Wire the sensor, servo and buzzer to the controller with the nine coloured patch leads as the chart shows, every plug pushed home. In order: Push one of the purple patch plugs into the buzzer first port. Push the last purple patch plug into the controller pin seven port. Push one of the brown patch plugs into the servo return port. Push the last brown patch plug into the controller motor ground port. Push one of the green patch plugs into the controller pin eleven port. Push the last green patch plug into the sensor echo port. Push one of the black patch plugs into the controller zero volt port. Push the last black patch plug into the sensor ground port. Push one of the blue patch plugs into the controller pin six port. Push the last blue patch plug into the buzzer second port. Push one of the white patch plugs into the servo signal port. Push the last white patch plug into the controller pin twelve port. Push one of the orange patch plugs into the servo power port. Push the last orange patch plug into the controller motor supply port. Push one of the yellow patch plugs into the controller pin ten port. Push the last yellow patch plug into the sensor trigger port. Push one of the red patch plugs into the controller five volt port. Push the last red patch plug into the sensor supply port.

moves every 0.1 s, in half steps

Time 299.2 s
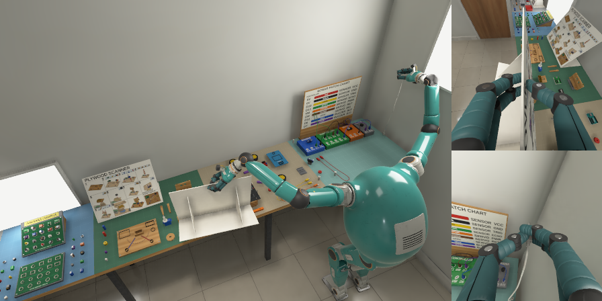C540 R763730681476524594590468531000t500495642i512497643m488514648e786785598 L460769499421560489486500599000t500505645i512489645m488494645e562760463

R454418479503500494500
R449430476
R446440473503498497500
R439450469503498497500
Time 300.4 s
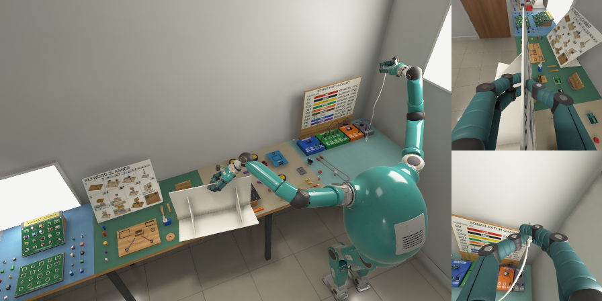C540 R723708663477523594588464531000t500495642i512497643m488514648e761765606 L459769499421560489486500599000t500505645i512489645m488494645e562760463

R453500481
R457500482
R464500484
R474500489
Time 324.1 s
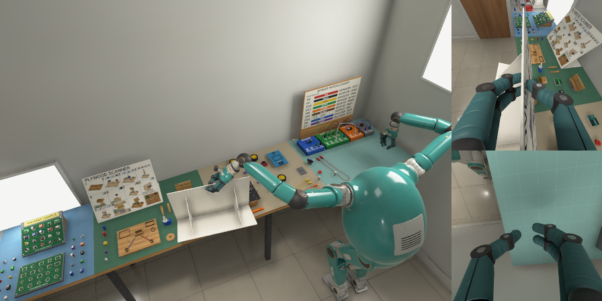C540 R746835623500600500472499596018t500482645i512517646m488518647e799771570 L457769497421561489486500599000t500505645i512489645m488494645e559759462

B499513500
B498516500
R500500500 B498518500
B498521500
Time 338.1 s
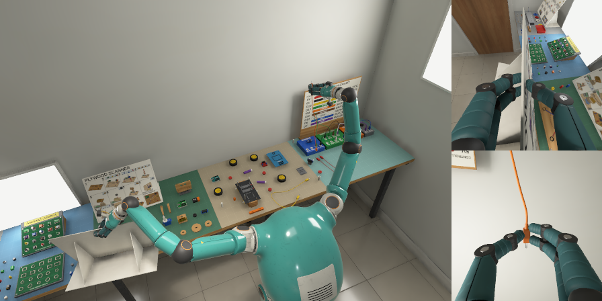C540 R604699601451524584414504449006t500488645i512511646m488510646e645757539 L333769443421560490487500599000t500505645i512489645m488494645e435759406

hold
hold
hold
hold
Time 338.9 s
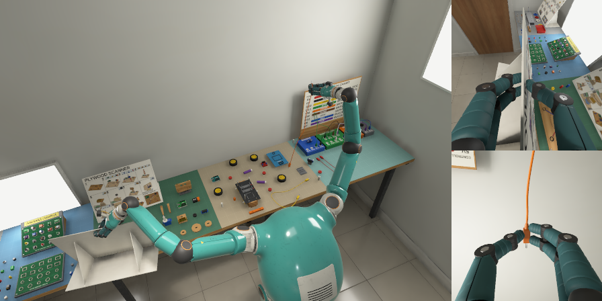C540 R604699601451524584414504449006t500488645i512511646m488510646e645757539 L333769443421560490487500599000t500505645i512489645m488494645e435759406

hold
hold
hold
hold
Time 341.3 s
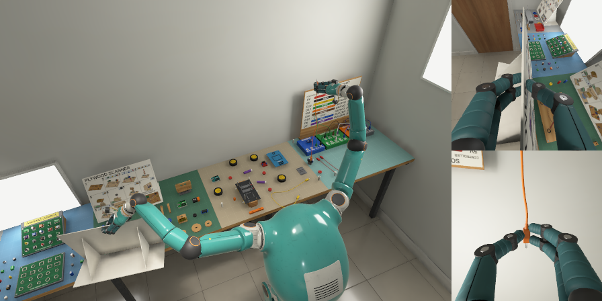C540 R613699606451523584414505449006t500488645i512511646m488510646e654757543 L342769447421560490487500599000t500505645i512489645m488493645e443759410

B504474501
B504472500
B504470500
B504468500
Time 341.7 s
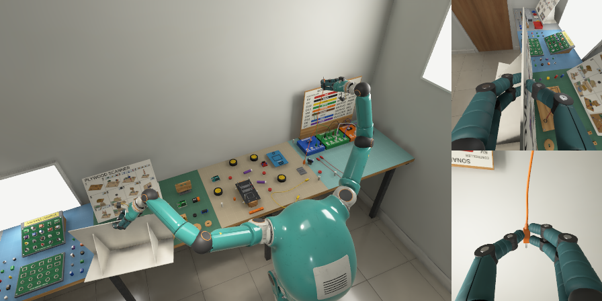C540 R624699612451524584414504449006t500488645i512511646m488510646e664757549 L354769453421560490487500599000t500505645i512489645m488494645e454759415

B505466501
B505465501
B505463500
B505462500
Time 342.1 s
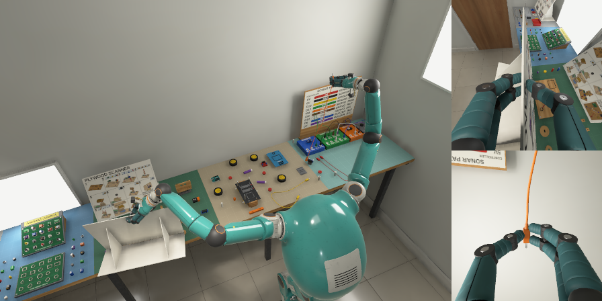C540 R636699618451524584414504449006t500488645i512511646m488510646e678757556 L366769459421560489487500599000t500505645i512489645m488494645e468759422

B506462501
B506461501
B506461500
B505461500
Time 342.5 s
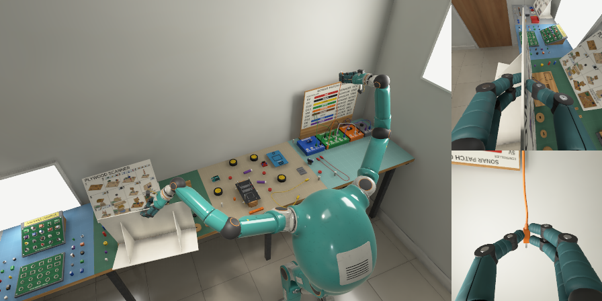C540 R651699626451524584414504449006t500488645i512511646m488510646e693757564 L381769466421560489486500599000t500505645i512489645m488494645e483759430

B505461500
B505462501
B506463501
B506464501
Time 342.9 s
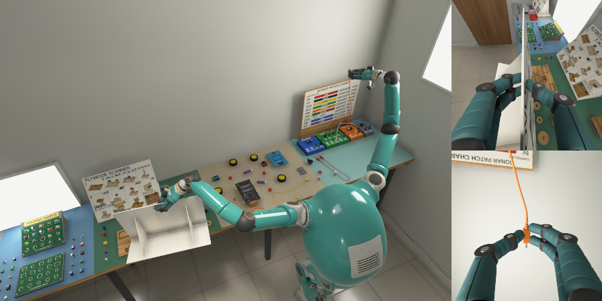C540 R668699634451524584414504449006t500488645i512511646m488510646e708757571 L398769474421560489486500599000t500505645i512489645m488494645e499759437

B505465500
B504467500
B504469500
B504471500
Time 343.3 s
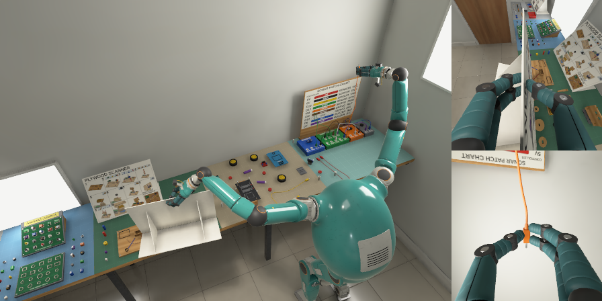C540 R680699640451524584414504448006t500488645i512511646m488510646e721757578 L410769479421560489486500599000t500505645i512489645m488494645e512759444

B504473500
B504476501
B503478501
B503481500
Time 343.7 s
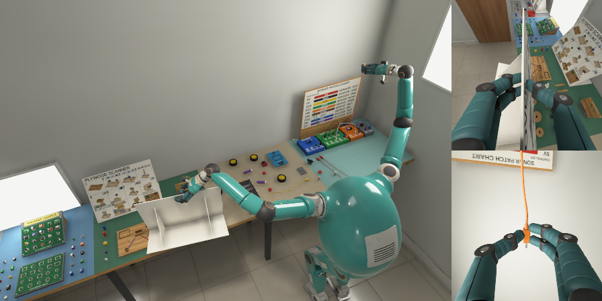C540 R689699645451524584415504448006t500488645i512511646m488510646e731757583 L420769484421560489486500599000t500505645i512489645m488494645e522759448

B502484500
B502487500
B502490500
B501494500
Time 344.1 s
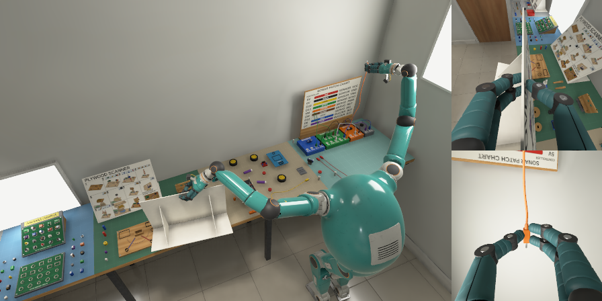C540 R695699648451524584414504448006t500488645i512511646m488510646e736757586 L425769487421560489486500599000t500505645i512489645m488494645e527759451

B500497500
hold
hold
hold
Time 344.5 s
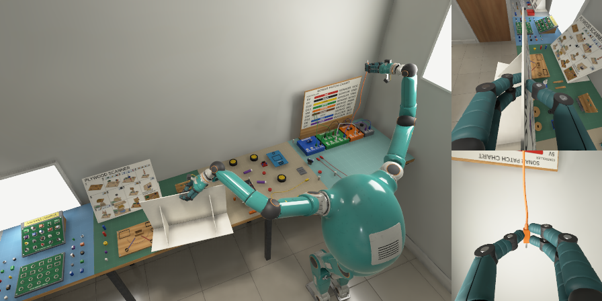C540 R695699648451524584414504448006t500488645i512511646m488510646e737757586 L426769487421560489486500599000t500505645i512490645m488493645e528759451

hold
hold
hold
hold
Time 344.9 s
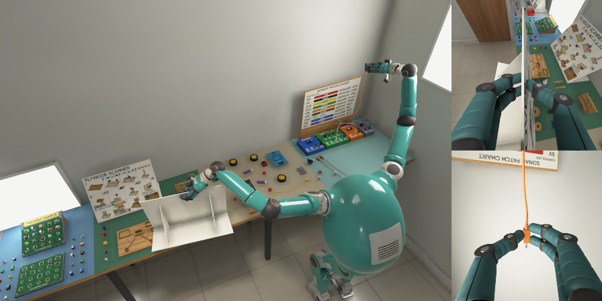C540 R695699648451524584414504448006t500488645i512511646m488510646e737757586 L426769487421560489486500599000t500505645i512489645m488493645e528759451

hold
hold
hold
hold
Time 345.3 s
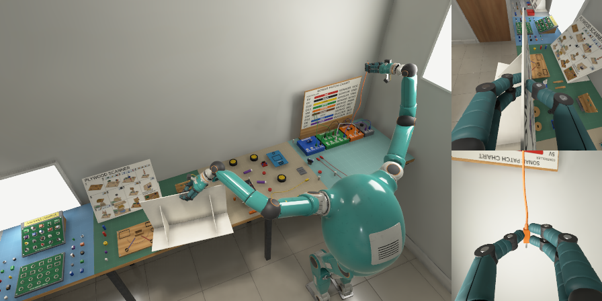C540 R695699648451524584414504448006t500488645i512511646m488510646e737757586 L426769487421560489486500599000t500505645i512489645m488494645e528759451

hold
R500524500500506500500
R500552500500516500500
R499580499500538500500
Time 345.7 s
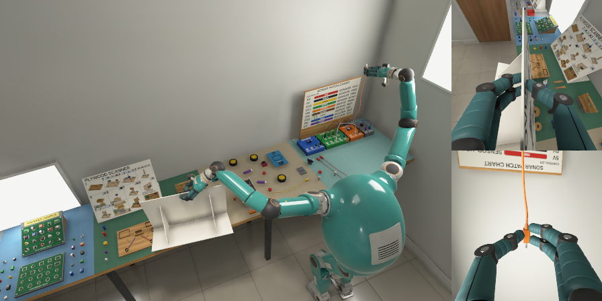C540 R695704648456524586412505453006t500488645i512511646m488510646e741762586 L426769487421561489486500599000t500505645i512489645m488494645e528759451

R496598498500558500500t500523488i500477487m500480490
R497614494500558500500t500526486i500475486m500478489
R505620487499548501500t500528484i500473484m500476487
R523618474496528501500
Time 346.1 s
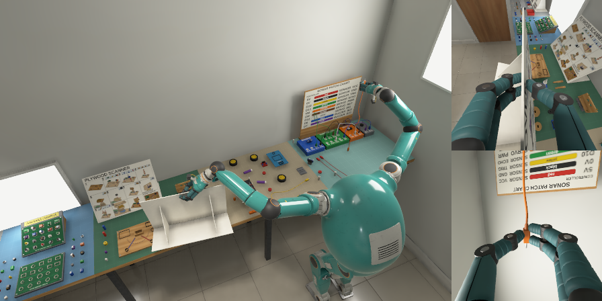C540 R696731646495523597400504494005t500488645i512511645m488510646e749770584 L425769487421561489486500599000t500505645i512489645m488494645e528759451

R539614459e591522415
R548606449487500501500e597494375
R550600442476498503500
R551596443464496505500
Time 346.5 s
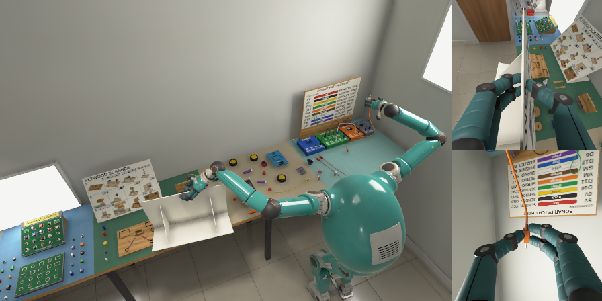C540 R706754635496534594400503495005t500488645i512511645m488510646e768770559 L426769487421560489486500599000t500505645i512489645m488494645e528759451

R551596446455492503500
R545600451446488503500e520490406
R532604458438484503500
R507612475428482498500
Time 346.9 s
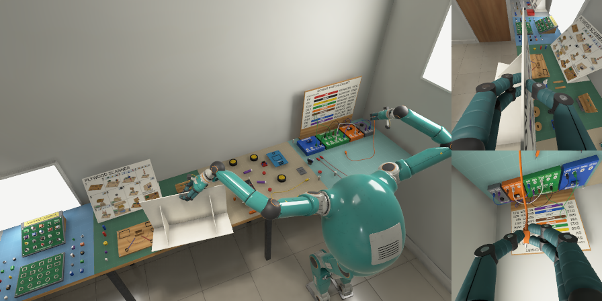C540 R714777624488569571401496486005t500488645i512511645m488510646e773766537 L426769487421560489486500599000t500505645i512489645m488494645e528759451

R482614492425480492500
R460614509428480487500
R448612523434482484500
R442606537446484482500
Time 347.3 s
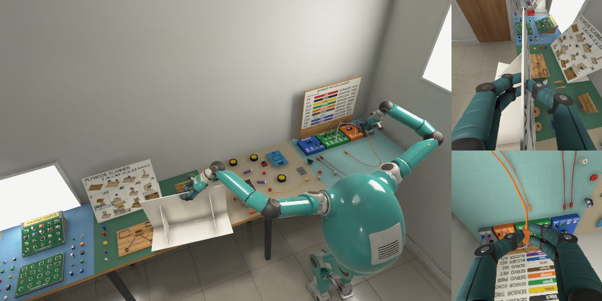C540 R705802626488596526403495474005t500488645i512511645m488510646e767773562 L426769487421560489486500599000t500505645i512489645m488494645e528759451

R440606544453486481500e422570641
R442604547464490481500e419560611
R444602548475492485500t500524487i500477487m500480490e424554585
R451606550486494491500t500523488i500478488m500481490e440554559
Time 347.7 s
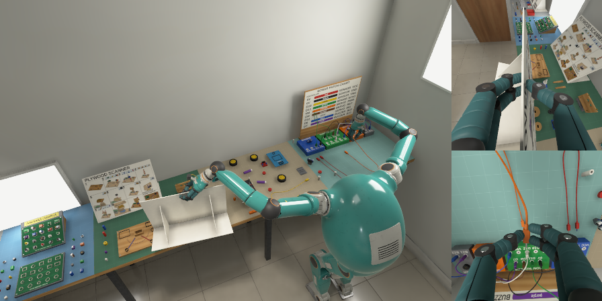C540 R693825636499600501405499467005t500488645i512511645m488510646e750787588 L426769487421561489486500599000t500505645i512489645m488494645e528759451

R462608551494498497500t500526486i500476487m500479489e457552539
R474612545t500529484i500474485m500476488e468548527
R483614537t500529483m500476487e479546516
R492604524
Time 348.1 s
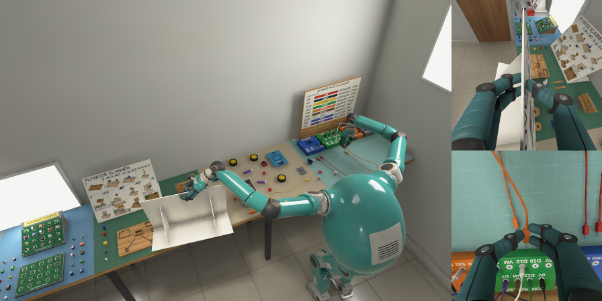C540 R688850645500600498406500467005t500488645i512511645m488510646e742797595 L426769487421560489486500599000t500505645i512489645m488494645e528759451

R497592511
R500566506
R501546501t500527485i500475486m500478489
R501524499t500521489i500480489m500483491
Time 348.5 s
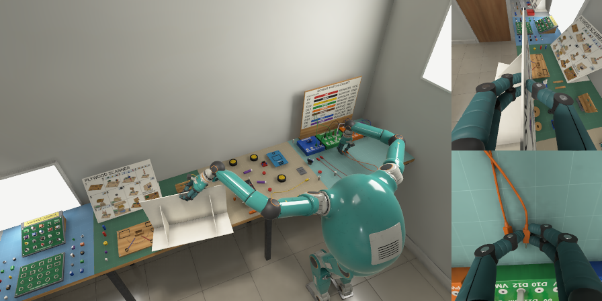C540 R688863646500600499406500467005t500488645i512511645m488510646e742804595 L426769487421560489486500599000t500505645i512489645m488494645e528759451

Rt500520490i500481490m500484492
hold
hold
Rt500511496i500490496m500491497
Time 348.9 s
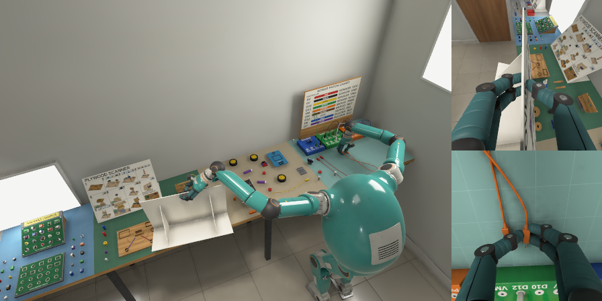C540 R688863646500600500406500467006t500488645i512511645m488510646e742804595 L426769487421560489486500599000t500505645i512489645m488494645e528759451

Rt500501500i500499500m500499500
Rt500499500i500501500m500501500
Rt500498500i500503500m500503500
Rt500497499i500504499m500504499
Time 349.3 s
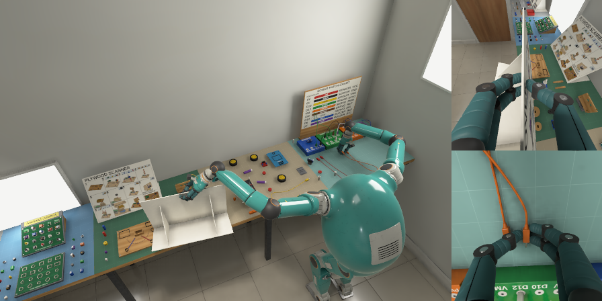C540 R688863646500600500406500467011t500485646i512513646m488512646e742804595 L426769487421560489486500599000t500505645i512489645m488494645e528759451

Rt500493499i500507500m500509500
Rt500493500i500507501
Rt500495500
hold
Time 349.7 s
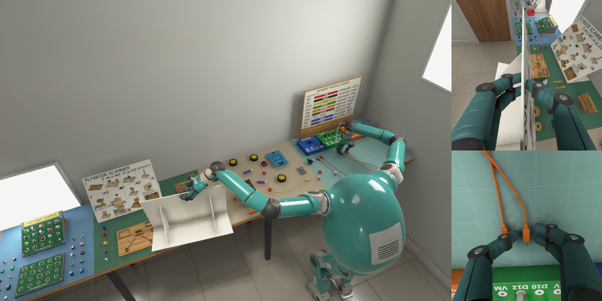C540 R688863646500600500406500467025t500479645i512520646m488520646e742804595 L426769487421560489486500599000t500505645i512489645m488494645e528759451

hold
hold
R500498500
hold
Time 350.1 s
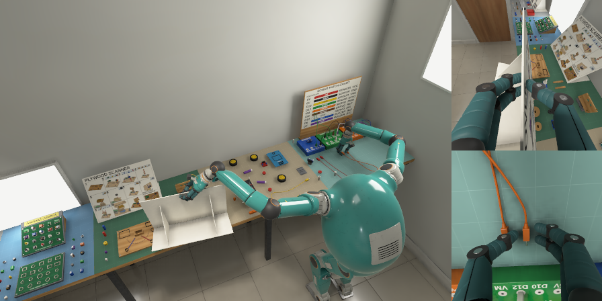C540 R688863646500600500406500467025t500478645i512520647m488521647e742804595 L426769487421560489486500599000t500505645i512489645m488494645e528759451

hold
R500490500501504501500
R500474500504512502500
R501464499510528502500
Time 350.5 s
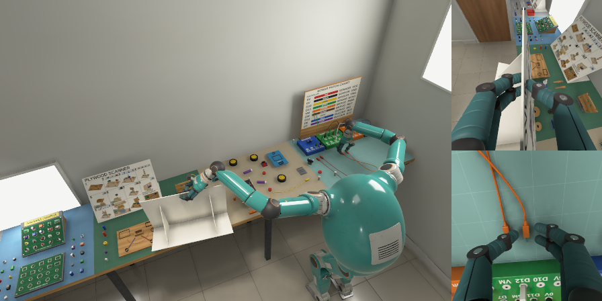C540 R688860646499600502404500474025t500478645i512520647m488521647e743803595 L426769487421560489486500599000t500505645i512489645m488494645e528759451

R500466497517550506500
R499472496522566512500
R500478494523576517500
R500482494523580522500e538480471
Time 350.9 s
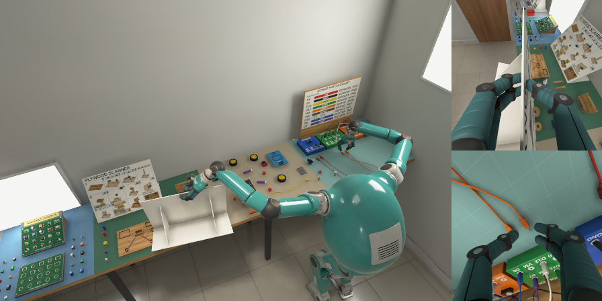C540 R687854645496598518401493516025t500478645i512520647m488521647e749800590 L426769487421560489486500599000t500505645i512489645m488494645e528759451

R500488494523580528500e537480469
R499494496521580532500
R497498494522580537500
R499500493521576541500
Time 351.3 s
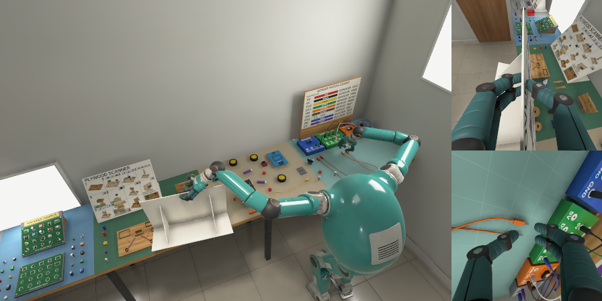C540 R687852645491592539431466564026t500478645i512520647m488521647e756797584 L426769487421560489486500599000t500505645i512489645m488494645e528759451

R500500494519574545500
R500502494517572549500
R499504496516570553500
R499504496516566556500
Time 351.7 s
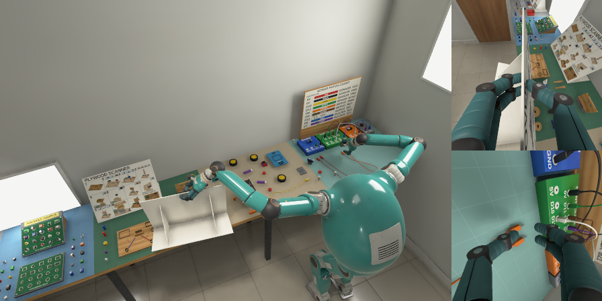C540 R686852644485579560497439579026t500478645i512520647m488521647e762797578 L426769487421560489486500599000t500505645i512489645m488494645e528759451

R499504496517564560500
R500506494515560564500e517514480
R499506496512556567500
R500504497512550564500
